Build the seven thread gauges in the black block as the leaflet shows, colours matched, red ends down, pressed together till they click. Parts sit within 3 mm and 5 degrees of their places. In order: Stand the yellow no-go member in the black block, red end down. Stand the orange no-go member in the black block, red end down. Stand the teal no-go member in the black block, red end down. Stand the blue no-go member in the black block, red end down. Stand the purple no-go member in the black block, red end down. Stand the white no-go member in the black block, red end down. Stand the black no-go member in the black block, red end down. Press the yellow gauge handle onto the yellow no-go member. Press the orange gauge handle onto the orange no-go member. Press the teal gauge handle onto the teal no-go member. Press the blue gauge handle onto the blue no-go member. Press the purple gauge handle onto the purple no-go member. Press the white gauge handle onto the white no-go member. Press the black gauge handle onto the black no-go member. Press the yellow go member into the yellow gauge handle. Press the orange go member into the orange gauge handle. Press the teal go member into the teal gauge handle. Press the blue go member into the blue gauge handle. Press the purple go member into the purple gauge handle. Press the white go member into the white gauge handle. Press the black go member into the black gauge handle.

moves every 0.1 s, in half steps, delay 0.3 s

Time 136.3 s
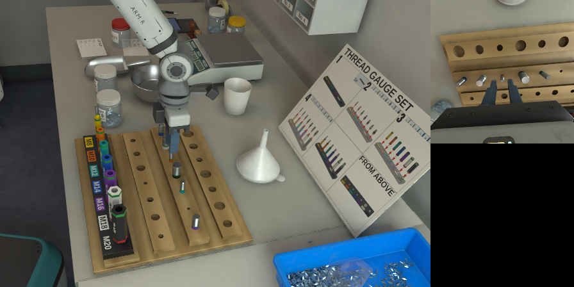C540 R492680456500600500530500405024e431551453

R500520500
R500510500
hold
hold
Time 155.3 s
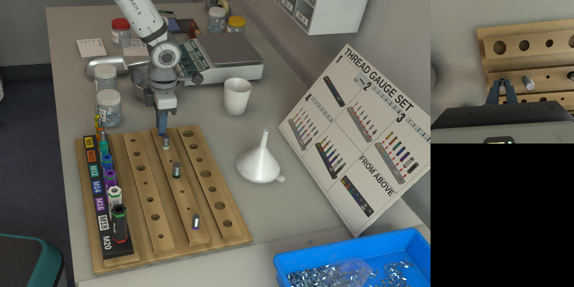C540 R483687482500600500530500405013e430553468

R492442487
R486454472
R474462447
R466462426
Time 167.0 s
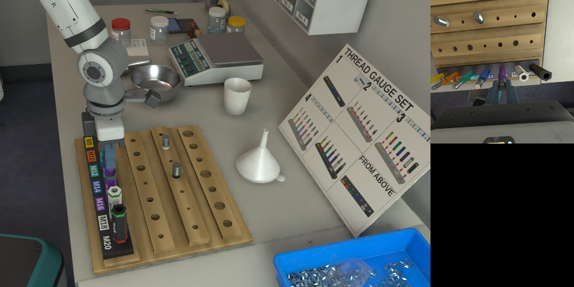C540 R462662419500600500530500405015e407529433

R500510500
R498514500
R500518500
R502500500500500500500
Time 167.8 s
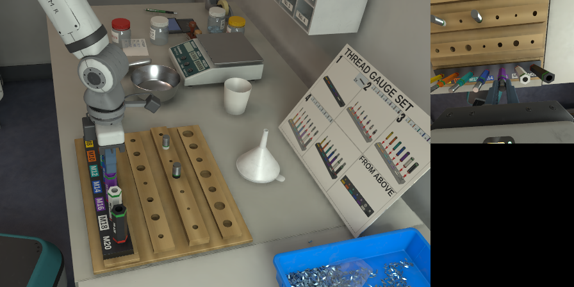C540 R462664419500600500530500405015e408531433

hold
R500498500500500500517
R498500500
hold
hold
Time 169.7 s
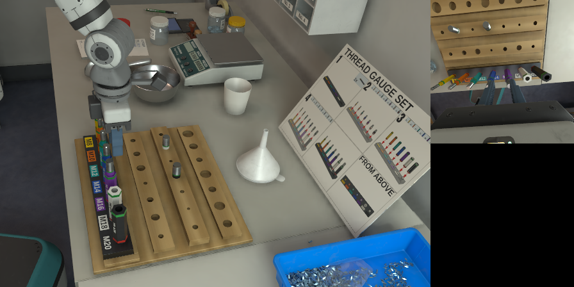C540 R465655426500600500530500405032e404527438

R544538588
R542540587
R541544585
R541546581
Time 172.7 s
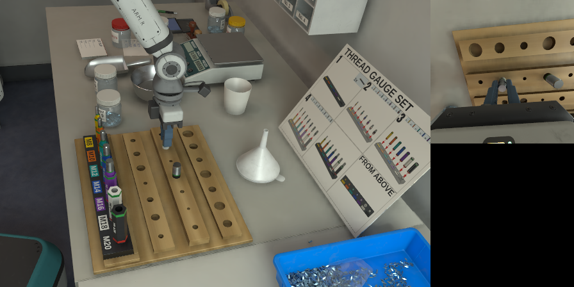C540 R488687469500600500530500405017e432554461

R500484500
R500468500
R498446500
R497434494
R490440475
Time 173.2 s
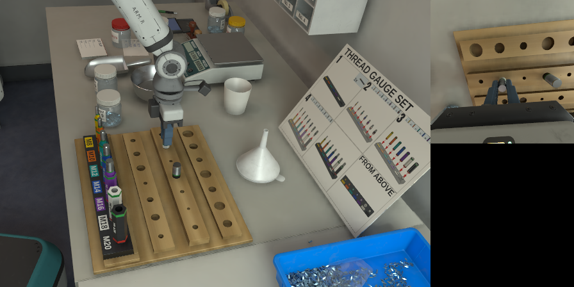C540 R488685469500600500530500405017e432553461

R484454450
R476462425
R469460406
R464462396
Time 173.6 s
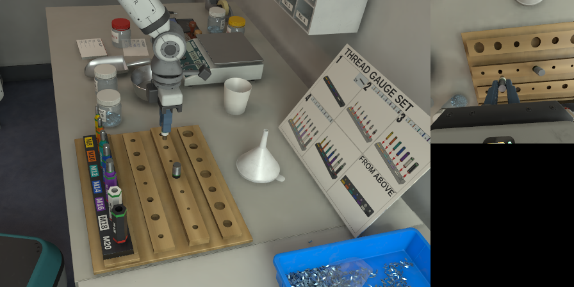C540 R486673466500600500531500405017e426545459

R465464394
R465466394
R465466394
R465470392
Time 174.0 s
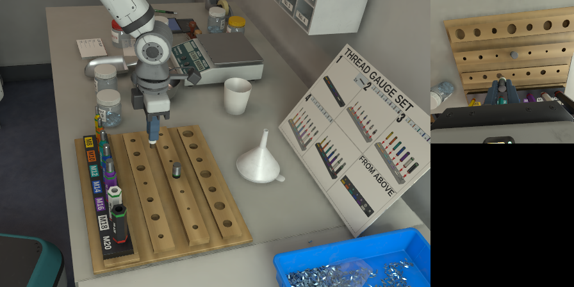C540 R480665446500600501530500405017e419538448

R465472394
R468478398
R469484406
R477496431
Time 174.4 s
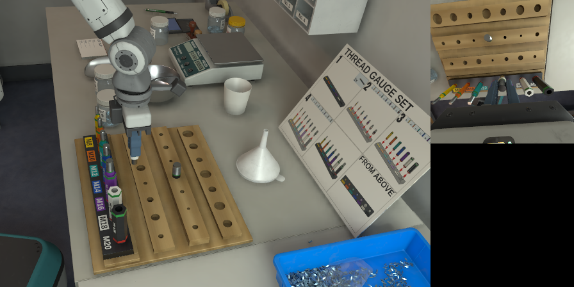C540 R472658424500600501530501405017e411532437

R487504457
R495506483
hold
hold
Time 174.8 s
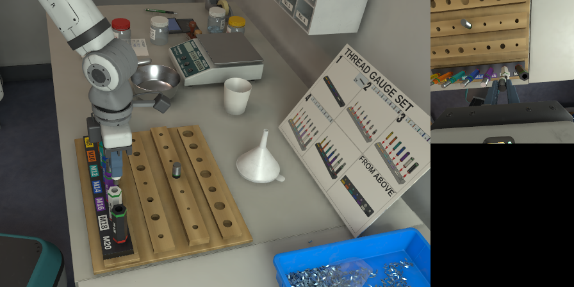C540 R466656407500600500530500405017e406530429

hold
R500500500
R498502500
R498506500
R498508500
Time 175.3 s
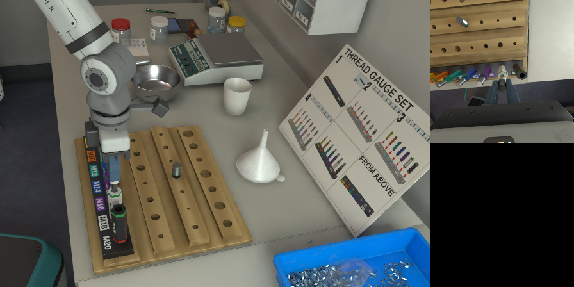C540 R466657406500600500530500405017e406530428

R500510500
R500512500
R500512500
R500510500
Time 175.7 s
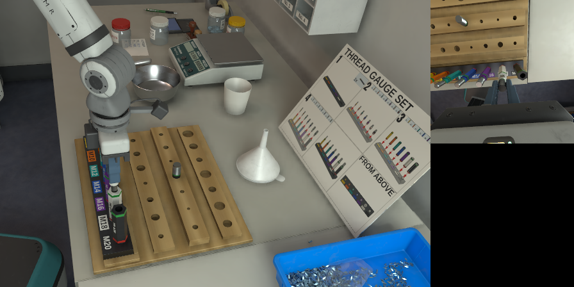C540 R466658406500600500530500405017e407531428

R500510500
R498510500
R498512500
R500512500
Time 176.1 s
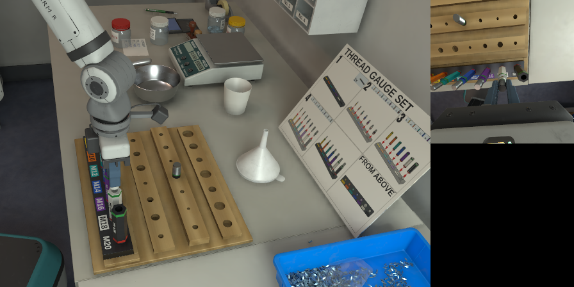C540 R466661406500600500530500405017e408532427

R500512500
R500512500
R498518500
hold
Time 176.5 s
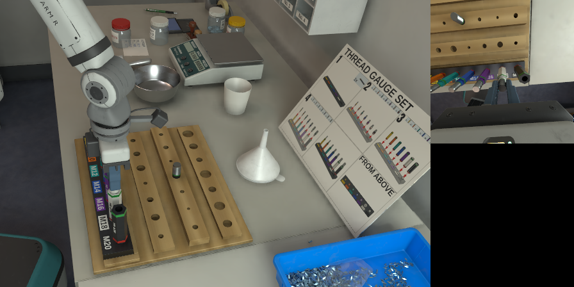C540 R466663406500600500530500405017e410533426

R502500500500500500500
R500498500
hold
hold
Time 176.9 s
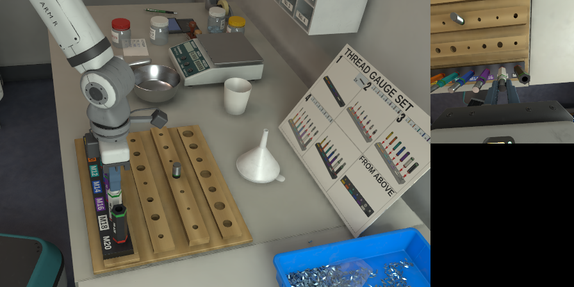C540 R466663406500600500530500405017e410533426

hold
hold
R500500500500500500517
R498500500
hold
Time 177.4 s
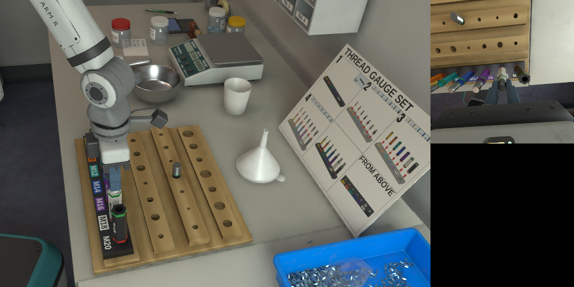C540 R466663406500600500530500405017e410533426

hold
hold
hold
R500488500
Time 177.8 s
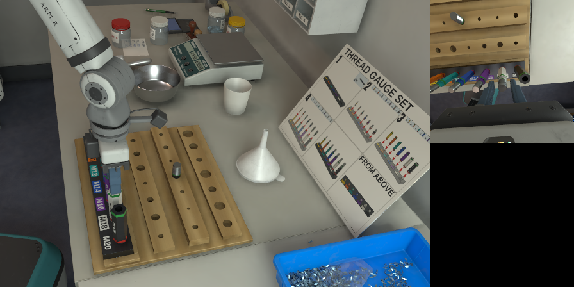C540 R466663406500600500530500405034e410533426

R500474500
R503460504
R510456513
R523472533
R538496551
R553520567
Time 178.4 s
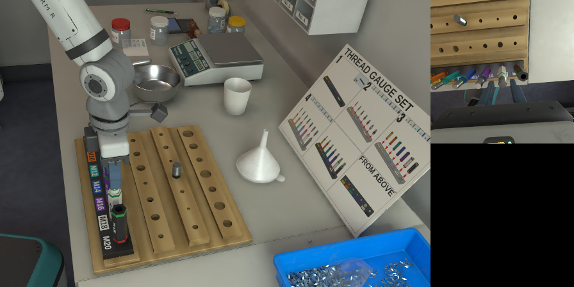C540 R466659406500600500530500405034e407531428

R558536574
R558544576
R556548574
R556552572
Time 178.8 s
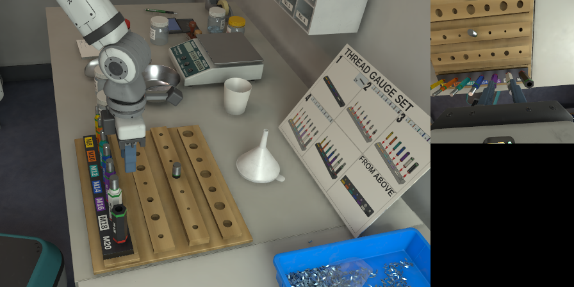C540 R474657415500600500530500405034e410532432

R553556569
R548554563
R543550556
R530538540
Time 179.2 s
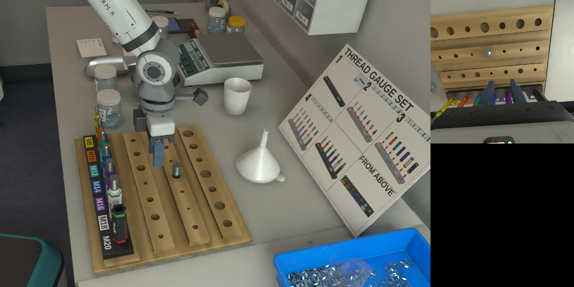C540 R486667431500600499530500405034e422541439

R518526524
hold
R500502502
hold
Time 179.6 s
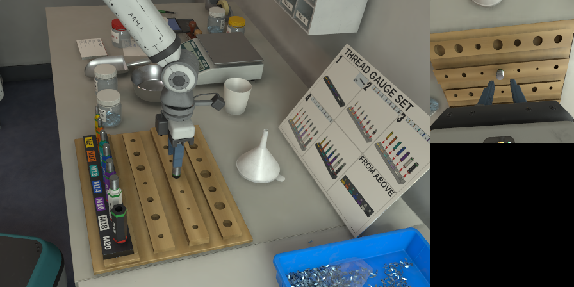C540 R495677442500600500530500405034e431550445

hold
R500506500
R500514500
R500528500
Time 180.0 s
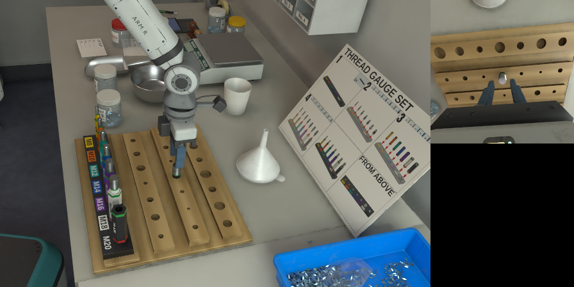C540 R496679444500600500530500405034e432552446

R500536500
R500532500
R500520500
hold
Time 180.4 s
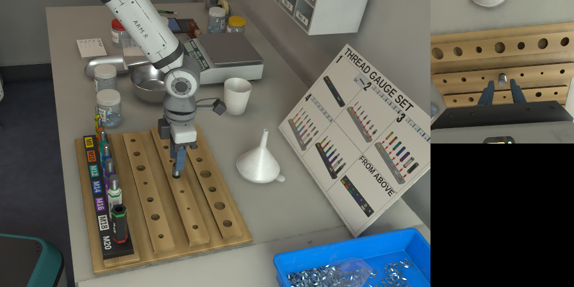C540 R496682444500600500530500405034e434553446

hold
R500500500500500500466
hold
hold
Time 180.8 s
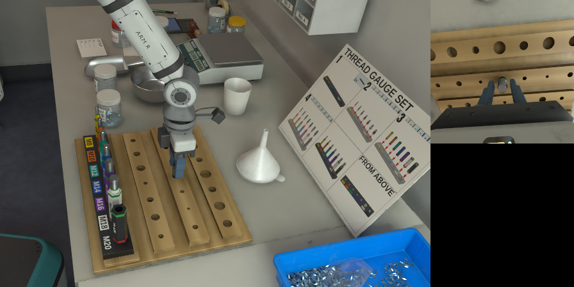C540 R496687444500600500530500405034e436557446

hold
hold
hold
hold
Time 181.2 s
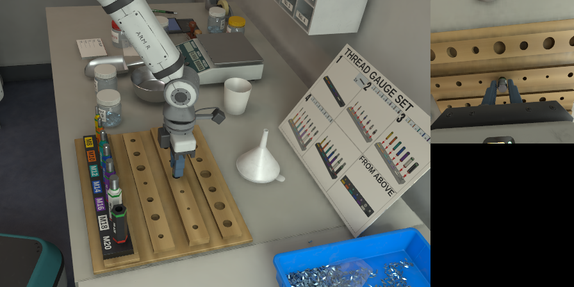C540 R496687444500600500530500405020e436557446

hold
R500486500
R500472500
R498456498
R495450495
R488448478
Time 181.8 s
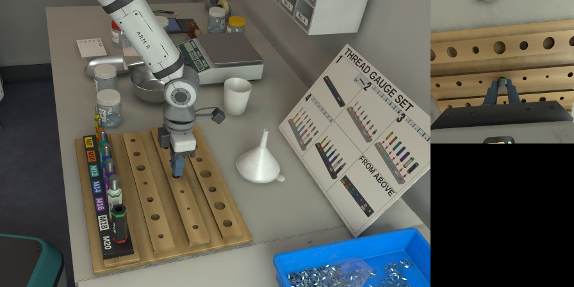C540 R496686444500600500530500405019e435556446

R479452457
R470452436
R462450425
R459450417
